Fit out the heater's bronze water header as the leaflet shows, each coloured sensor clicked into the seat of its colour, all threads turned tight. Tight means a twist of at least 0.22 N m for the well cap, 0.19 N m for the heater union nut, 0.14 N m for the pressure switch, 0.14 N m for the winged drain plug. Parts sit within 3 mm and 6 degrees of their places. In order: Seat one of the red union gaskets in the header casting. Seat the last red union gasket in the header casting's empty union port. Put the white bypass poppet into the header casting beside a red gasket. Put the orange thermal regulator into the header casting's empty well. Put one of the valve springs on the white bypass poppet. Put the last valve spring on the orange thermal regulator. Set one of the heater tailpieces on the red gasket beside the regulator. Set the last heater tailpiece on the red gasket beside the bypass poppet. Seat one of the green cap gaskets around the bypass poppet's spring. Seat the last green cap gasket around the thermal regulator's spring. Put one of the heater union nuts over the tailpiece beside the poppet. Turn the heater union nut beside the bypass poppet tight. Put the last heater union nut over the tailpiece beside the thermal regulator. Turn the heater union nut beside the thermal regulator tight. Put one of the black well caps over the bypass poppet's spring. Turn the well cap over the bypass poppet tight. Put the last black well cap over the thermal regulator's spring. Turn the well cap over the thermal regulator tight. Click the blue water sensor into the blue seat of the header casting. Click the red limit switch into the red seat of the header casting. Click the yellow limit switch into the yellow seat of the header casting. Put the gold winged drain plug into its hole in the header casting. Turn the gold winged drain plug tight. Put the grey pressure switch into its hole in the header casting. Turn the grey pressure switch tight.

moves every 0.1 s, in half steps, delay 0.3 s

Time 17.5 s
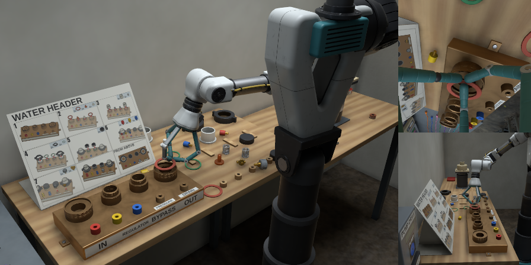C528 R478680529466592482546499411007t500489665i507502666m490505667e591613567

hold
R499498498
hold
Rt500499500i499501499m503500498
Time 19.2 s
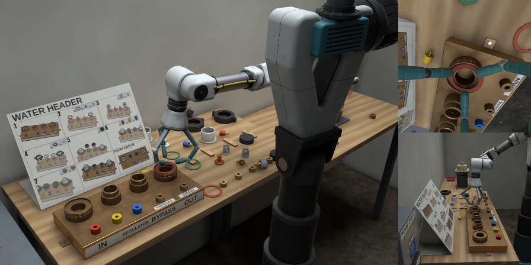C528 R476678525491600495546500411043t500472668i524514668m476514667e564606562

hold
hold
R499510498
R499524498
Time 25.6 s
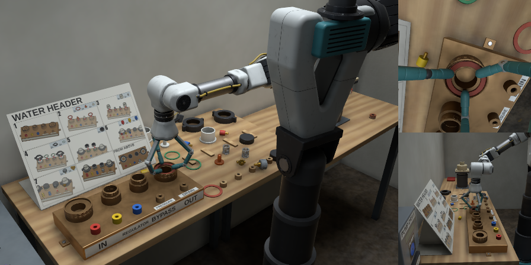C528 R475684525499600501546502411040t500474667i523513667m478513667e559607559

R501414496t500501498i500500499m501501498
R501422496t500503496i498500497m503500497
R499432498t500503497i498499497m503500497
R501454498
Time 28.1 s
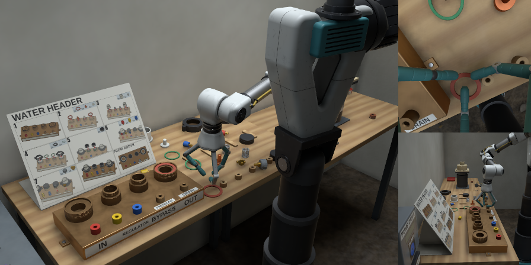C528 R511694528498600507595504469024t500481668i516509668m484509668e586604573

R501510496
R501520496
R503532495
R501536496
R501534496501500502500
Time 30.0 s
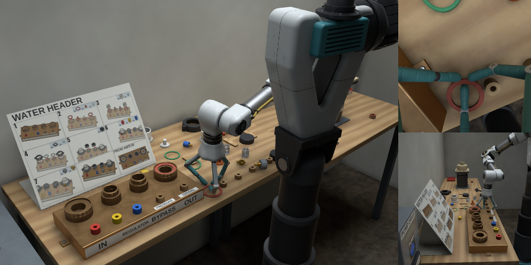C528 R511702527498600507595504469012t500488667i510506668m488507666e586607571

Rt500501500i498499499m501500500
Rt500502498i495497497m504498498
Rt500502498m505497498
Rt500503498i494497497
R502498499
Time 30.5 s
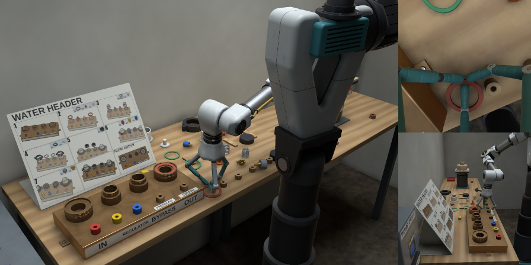C528 R511702527498600507595504469007t500492667i509504668m489506667e586607571

R502490499m506497498
R502482499t500503498
R499460498
R497434497
R479410500
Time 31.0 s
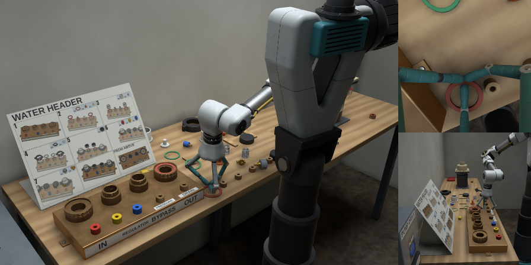C528 R511702528498600507595504469006t500492666i507502667m489506666e587607571

R449398504
R414400511e431458506
R384416515i496499498
R371434515
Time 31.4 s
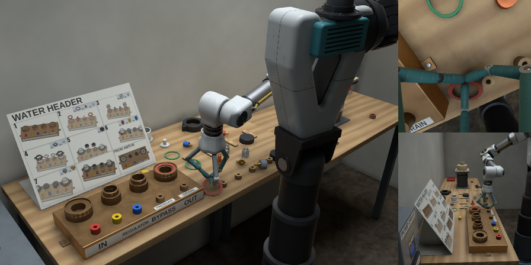C528 R511693528498600507595504469004t500493665i506502667m490506667e586604573

R371444515
R387454512t500502500i495499498m506496497
R405464511i496500498m504497498
R433474507t500502500i496498498m502498499
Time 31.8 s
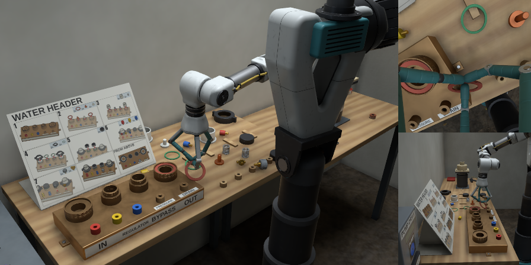C528 R492678531498600507595504469003t500494665i506501666m490506667e569596572

R461484503t500498502i500501501m499501502
Rt500503502i497499501m502499502
R496496499
Rm504498501
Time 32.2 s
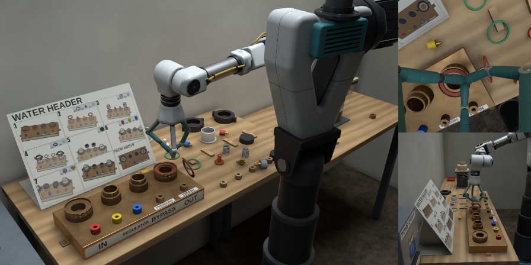C528 R478673532498600507595504469000t500494665i505502666m494503665e560593569

Rt500502499i497498498m503498499
Rt500503498i495497497m504497498
Rm504497497
hold
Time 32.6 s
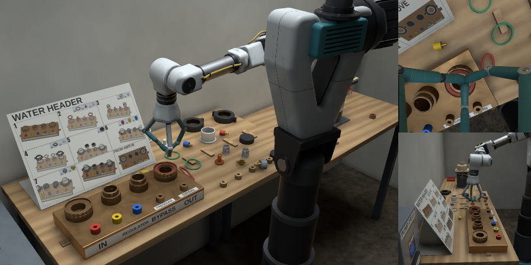C528 R476672533498600507595504469000t500495668i505503669m494504668e559592569

hold
hold
hold
hold
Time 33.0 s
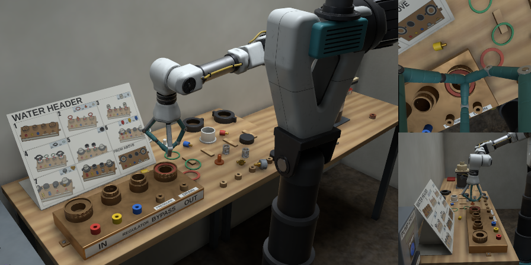C528 R476672533498600507595504469000t500495668i505503669m495503668e559592569

hold
Rt500503498m503498498
hold
hold
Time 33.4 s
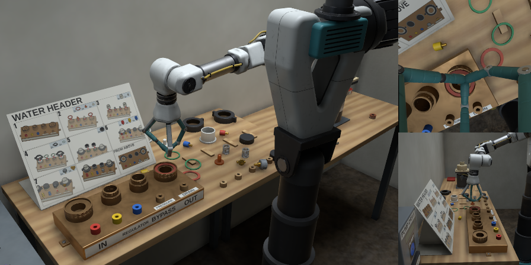C528 R476672533498600507595504469000t500495668i505503669m495503668e559592569

Ri496498497
Rt500502498
hold
hold
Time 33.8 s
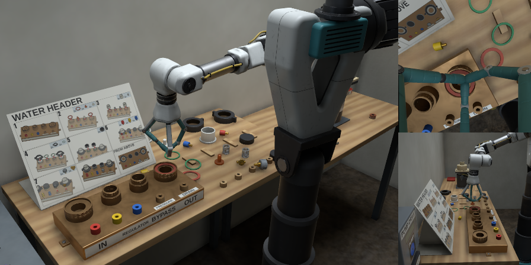C528 R476672533498600507595504469000t500495668i505503669m495503668e559592569

R516504497496534501500
R532508501492570502500t500498499i500500499m500500499
R549512503490602503500t500491499i507504499m494504499
R554514505490616503500t500487500i511507500m490506500
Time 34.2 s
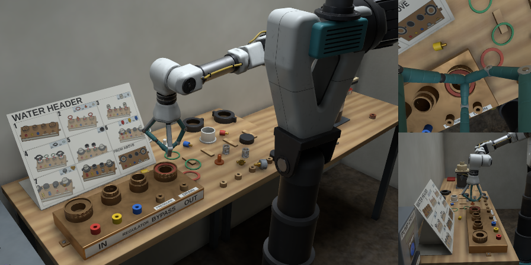C528 R476672533498600507595504468000t500495667i505503668m495503668e559592569

R557514502490620501500
R556516505489622499500m495503501
R556516505489622497500m498501500
R556516505490622495500i500500499
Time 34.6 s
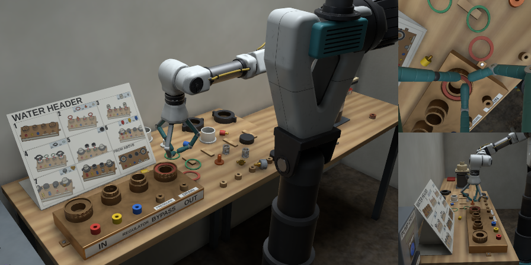C528 R485675533499600502558502419021t500482667i515509668m486508668e569601569

R553520503490624493500
R553524503491624490500
R547532503491624490500
R540538503492620488500
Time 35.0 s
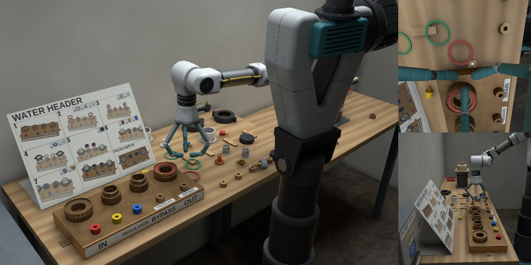C528 R494677534500600496493496400024t500481667i516510668m484509668e580610567

R530548502492608488500
R519556501495592489500
R510560499498562492500
R503556497
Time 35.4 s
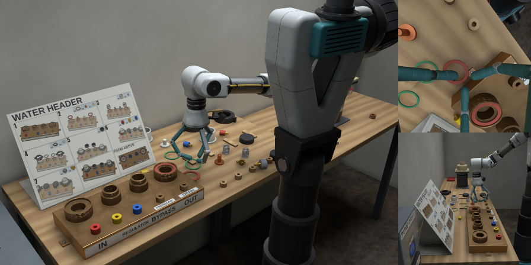C528 R500682535501600491438493422024t500481667i516510667m484509668e587617564

R501538496
hold
hold
R499500498500500500500
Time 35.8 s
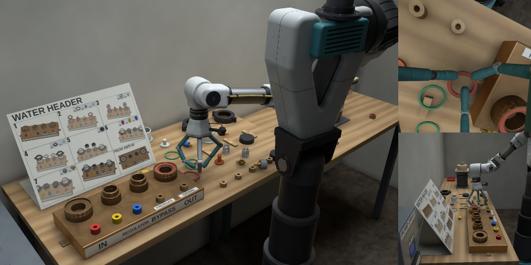C528 R502693535502599488415495447024t500481667i516510667m484509668e591624557

hold
hold
R498516501
R498534501
R498544501
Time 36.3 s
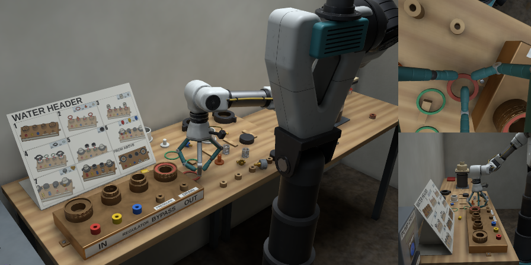C528 R502693534501599488415495448024t500481667i516510667m484509668e591625557

R499540498
R499526498
hold
hold
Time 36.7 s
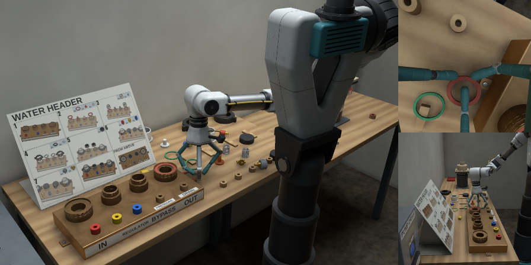C528 R502699535502599488415495448024t500481667i516510667m484509668e591626556

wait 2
Rt500505500i496497500m504497500
hold
Rt500505500i496497500m504497500
Rt500505500i496497500m505498500
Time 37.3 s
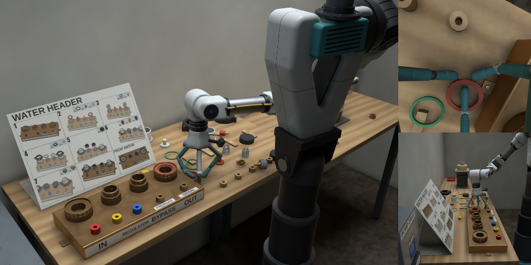C528 R502701535501599488415495448024t500481667i516510667m484509668e592626555

Rt500505500i496498500m505498500
Rt500505500i496498500m505498500
Rt500505500i500501500m500500499
Rt500501499i497499498m503498498
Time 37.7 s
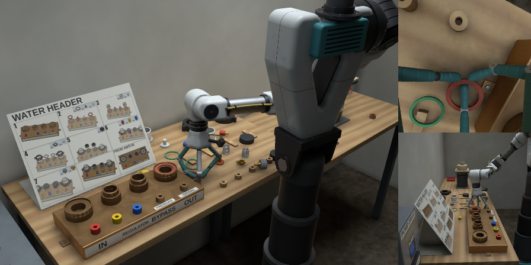C528 R502701535501599488415495448012t500488667i511506667m489506668e592626555

Rt500502497i494497496m506496495
Rt500502497m507495495
Rm507496496
R499494498i495500498
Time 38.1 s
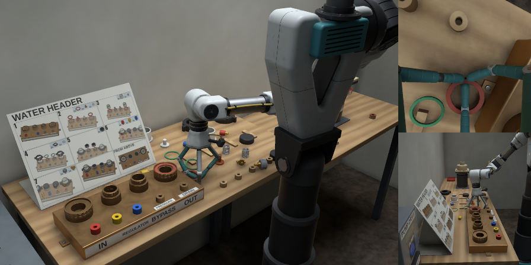C528 R502701535501599488415495448007t500492667i509505667m490506668e592626555

R499488498t500502499m506496497
R499478498i495501498
R499460498
R499434496
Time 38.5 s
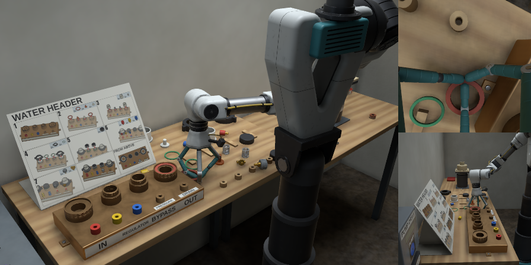C528 R502701535501599488415495448005t500492666i508503667m491506667e592626555

R483408492
R458390485
R431390478
R411404474e403448518
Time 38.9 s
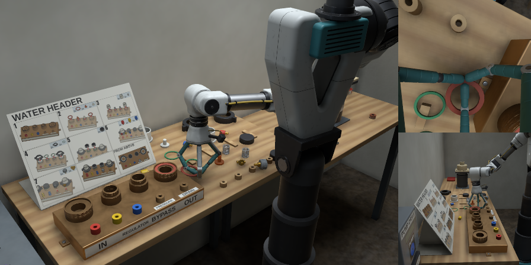C528 R502696535501599488415495448005t500492666i508503667m491506667e592625557

R409424474e402446514
R418442476i494502498e415452508
R440460480498500501500
R465476485
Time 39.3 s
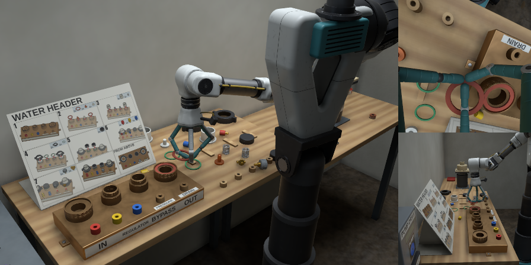C528 R491677532501599488415495448005t500492666i508503667m491506667e577617560

hold
hold
hold
hold
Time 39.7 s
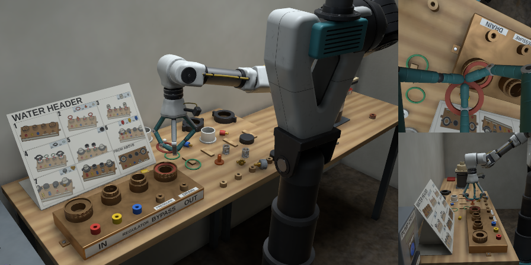C528 R482671529501599488415495448005t500493666i508503667m491505667e569614559

B499503502
B496513507
B493527513
B489542520
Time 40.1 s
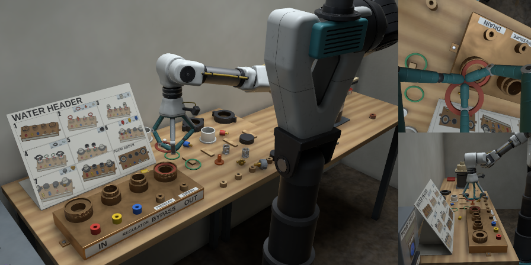C528 R482671529501599488415494448005t500493666i508503667m491505667e569614559

B486552525
B483558528
B483559529
B484556528
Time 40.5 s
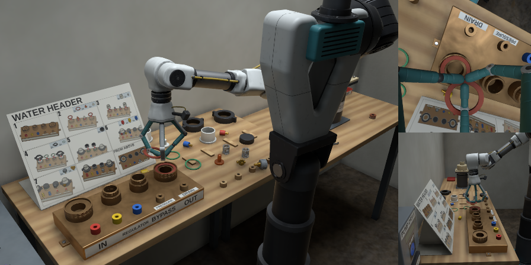C528 R468671513501599487418494443005t500493666i508503667m491505667e551614546

B486549526
B488539521
B491527515
B496513507
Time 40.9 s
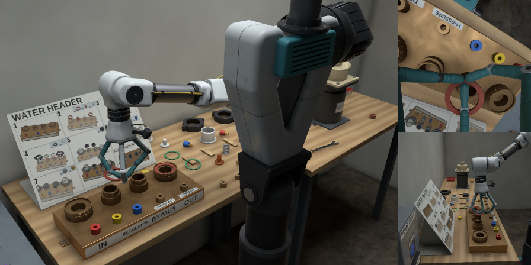C528 R445671484503599488423495436005t500493666i508503667m491505667e528614527

hold
hold
hold
Rt500501500
